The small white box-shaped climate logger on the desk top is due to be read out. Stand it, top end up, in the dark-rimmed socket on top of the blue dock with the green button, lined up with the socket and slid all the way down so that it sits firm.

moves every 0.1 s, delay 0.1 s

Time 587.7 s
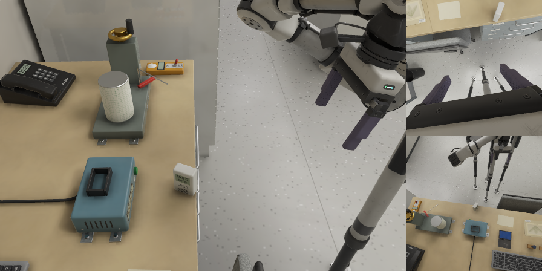C543 R555601369474597495487502599110e531578445

hold
R495503503499498500500e500503509
R486508508498494500500e501508524
R476514514496490500500e505513541
R469519519495487499500e510517554
R464522522495485500500e512525556
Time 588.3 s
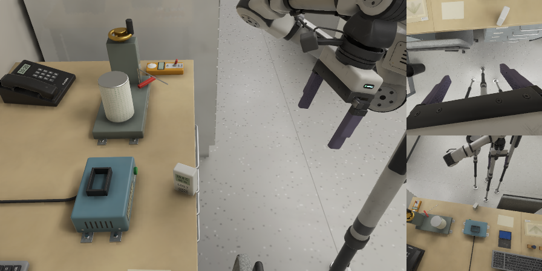C543 R546606374476596487474507596110e533583461

R463524523495484501497e513531553
R463526524496484502500e517530550
R463526525496485502496e517533544
R463527525497485503500e513541536
R463528525497485503496
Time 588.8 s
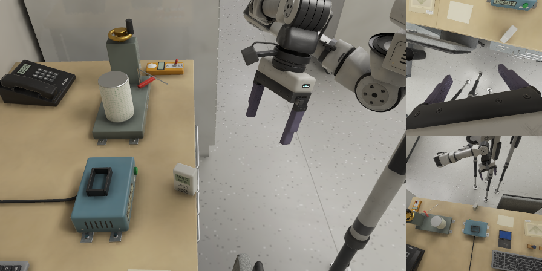C543 R526620388480594473447513584103e541602486

R463529524498485504500
R464530524499485504495
R465531523499485504500
R465532523500486505496
R466533522500487505500
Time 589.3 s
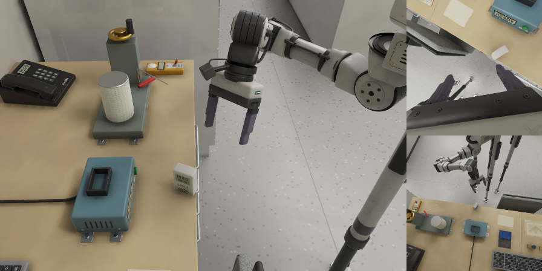C543 R507637400482592464425511566090e547625496

R467534521501487505500e509533504
R468536518501487506500e508530502
R470538514502487506500e507525501
R477535508502489505500
R485529501502491504497
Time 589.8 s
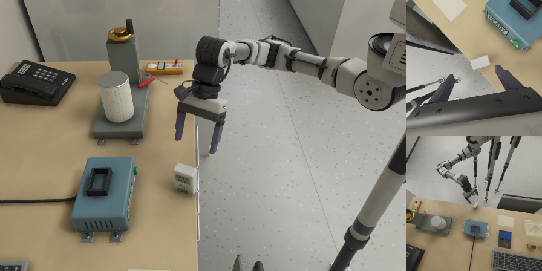C543 R491657409483591462411503546090e551639497

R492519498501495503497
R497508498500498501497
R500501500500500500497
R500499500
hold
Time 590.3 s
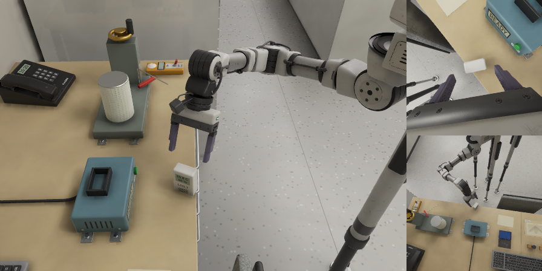C543 R489662408483591462409500542087e551642496

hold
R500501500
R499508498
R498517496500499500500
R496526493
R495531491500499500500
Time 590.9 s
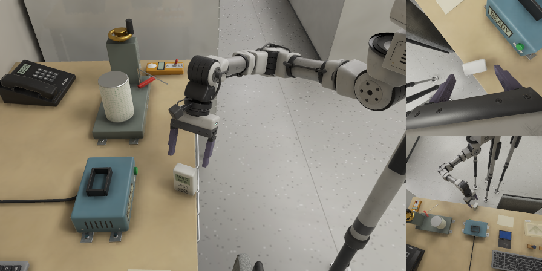C543 R488668406483591462409500541087e551645495

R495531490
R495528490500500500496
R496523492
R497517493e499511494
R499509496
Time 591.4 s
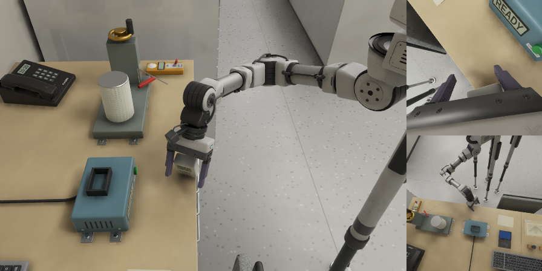C543 R486682402483591462409500541083e551652492

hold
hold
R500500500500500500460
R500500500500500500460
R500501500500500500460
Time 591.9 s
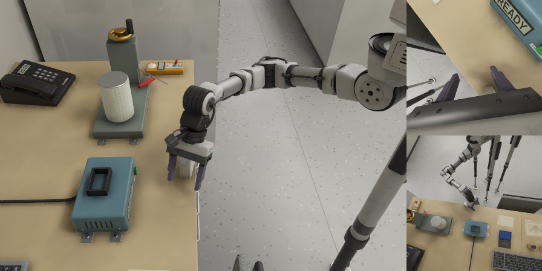C543 R485683401483591462409500541055e551652492

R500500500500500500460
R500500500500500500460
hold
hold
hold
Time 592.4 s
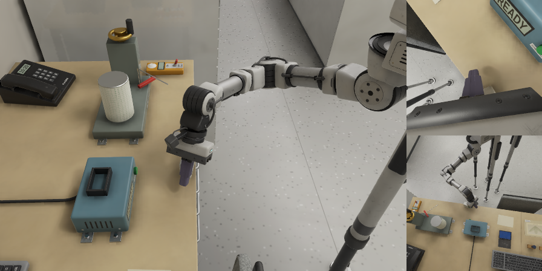C543 R486683401483591462409500541000e551652492

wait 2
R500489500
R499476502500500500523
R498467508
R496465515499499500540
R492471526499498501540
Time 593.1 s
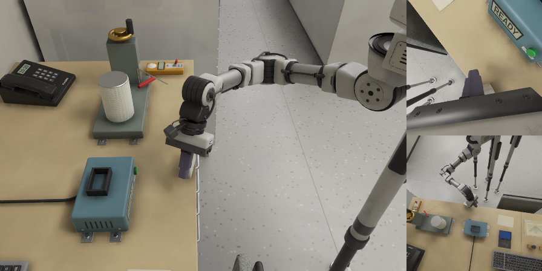C543 R485672404483591462409500541011e549645493

R489481535499498501540
R489492540498498500537e514500512
R489499540498498500527e515506510
R489503534499498501500
R492504527499499501500
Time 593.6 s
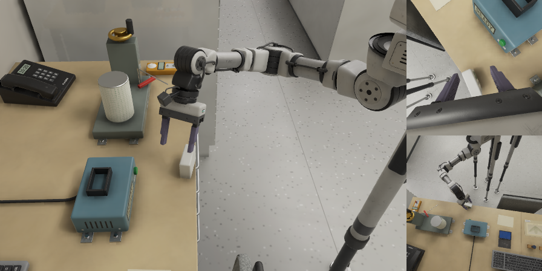C543 R479666423484589458407500537074e556645499

R496503515
R498501506500500500500
hold
R500500499
hold
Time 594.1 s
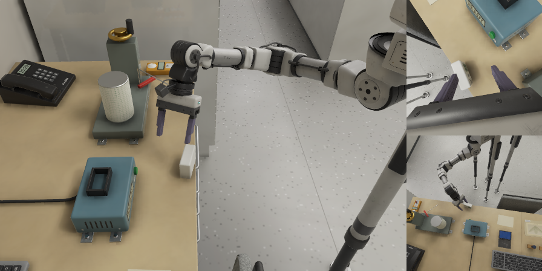C543 R477666428484589457407500536074e558645500

hold
R500500500498510495500
R500500500496522489500
R500500500494532484500
R500500500492540481500
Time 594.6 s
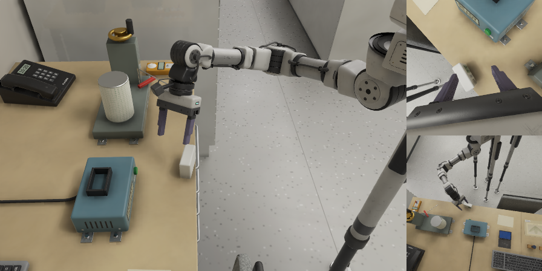C543 R478666428484589458422515561074e557645500

R500500500492545479500e500503499
R500500500491548477500
R500500499491549477500
R500500500491549477500
R500500500491549477500
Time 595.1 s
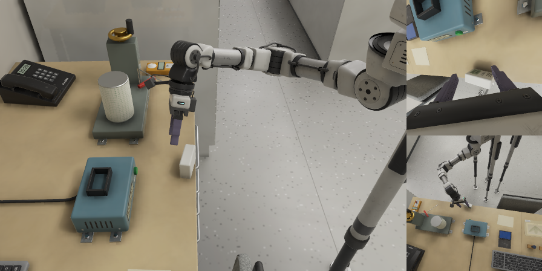C543 R478666428483589458508544590074e557646500

R500500500490549477500e500503499
R500500500490547477500
R500500500491545478500
R500500500493541480500
R501501499495534484500
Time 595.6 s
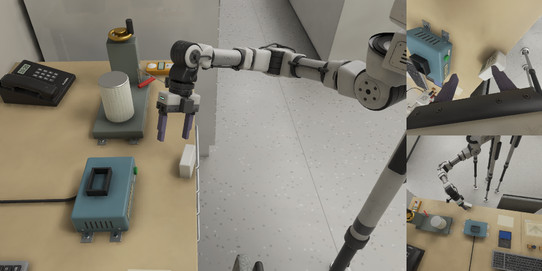C543 R478666428484589458585534540074e557646500

R502502496503523489500
R503504492511513492500e483484492
R503504489515508494500
R503505489516507494500
R504505490517507494500
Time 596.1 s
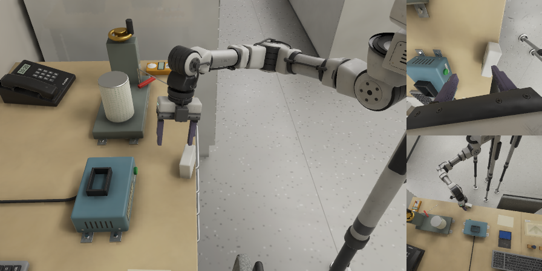C543 R479668424488597479597516519074e549637495

R504504490517507495497
R504504490517507496497e479468483
R504504490516507496496e478463479
R504503490516507496500
R504503490517507496500e480460472
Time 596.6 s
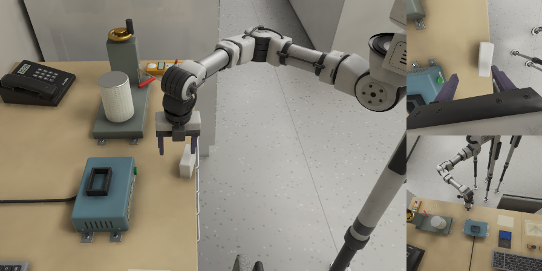C543 R481671419496599511600503508070e537622484

R504504490517507497500e481451467
R503503490517507497496e483454462
R504504490517507497500e484464458
R503503490517507498500e485474456
R504503490517506499500e487481456
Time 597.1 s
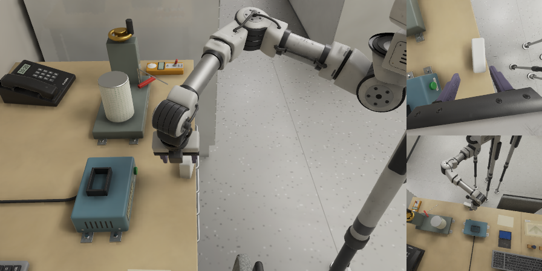C543 R483673414505590543600497495066e527601464

R504503490517506499500e488488455
R504504491516506499500e490492457
R504505492515506499497e492495458
R503505497513504500500
R503505500510503500500
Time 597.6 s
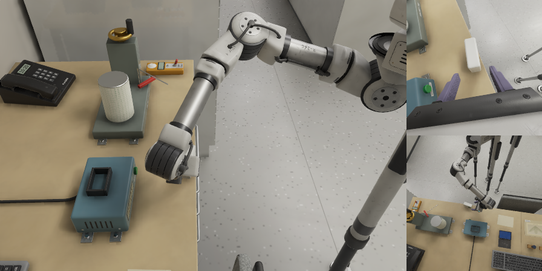C543 R485675410511574566599499484066e523597442

hold
R500502500502500500500
hold
R500500500
hold
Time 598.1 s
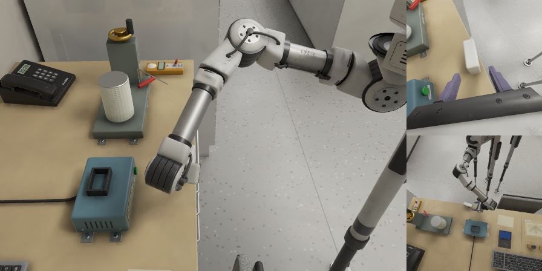C543 R485676410512571570599500483063e522598440

hold
hold
R501507509
R502515518
R503521524
R504523524500500500496
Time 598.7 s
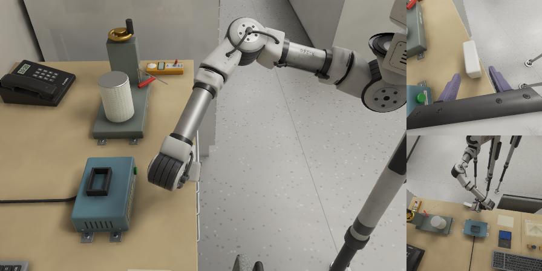C543 R486681416512571570599500483063e522600444

R503521522
R503516516500500500460
R501508509500500500460
R500503503500500500460
R500501501500500500460
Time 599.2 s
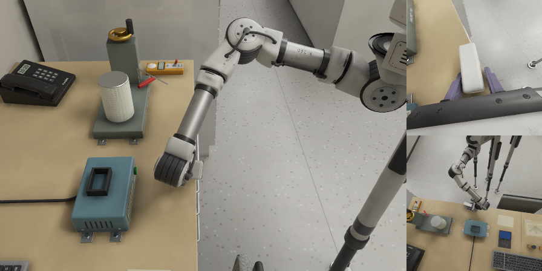C543 R487688424512570570599500483032e523602449

R500500500500500500468
hold
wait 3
R499488500
R498476499498500500500
R496471497493500500500
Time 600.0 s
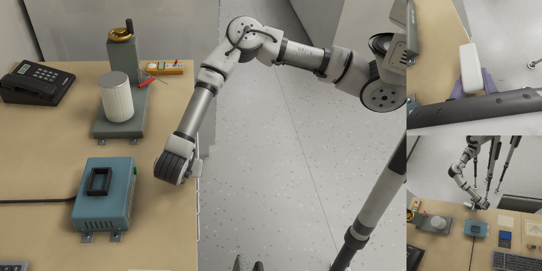C543 R487683424512571569599500483032e524599450

R493473495488499499500
R490476494484499499500
R488477493481499499500
R486478492480499500500
R483480491481499500500
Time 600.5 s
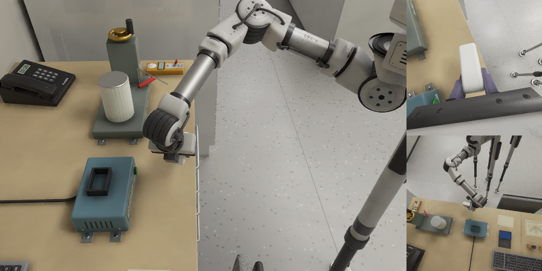C543 R481670420512589545599494486032e529592461

R482481490481499500500
R480482489481499500500
R479484489481498501500
R478485489481498501500
R477486489481499501500
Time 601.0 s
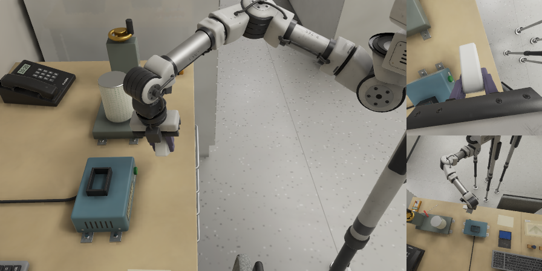C543 R470661414511599511599490491032e531595468

R476487488480499502500
R475488488481498502500
R475489488481498502500
R474490487481499502500
R474491488481499502500
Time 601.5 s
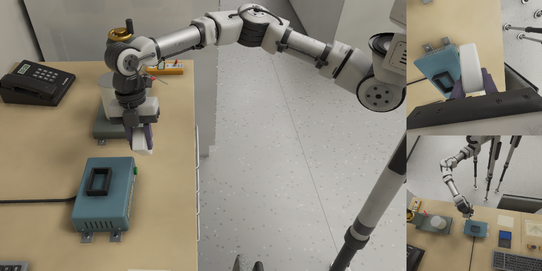C543 R457655408508597476600491497032e529603469

R474492488481499503500
R473493487481499503500
R473494487481499503500
R473495488481499504500
R474496489481499504500
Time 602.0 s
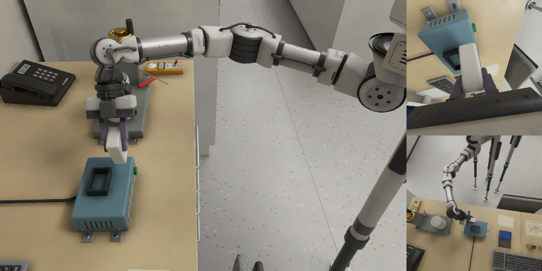C543 R442651401504582443600496502032e525613463

R476499490483499503500
R479504491489500502500
R483508493495501501500
R490506496
R497502499500500501500
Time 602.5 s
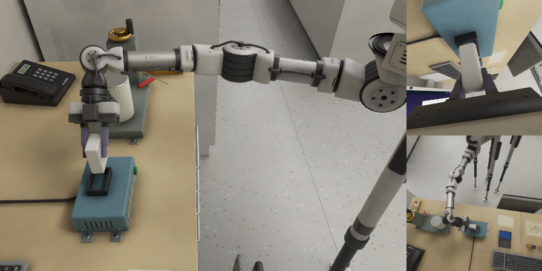C543 R433653397502571430600499503032e521618450

hold
R500499501500500500500
R500500500
R500500499
R501500494
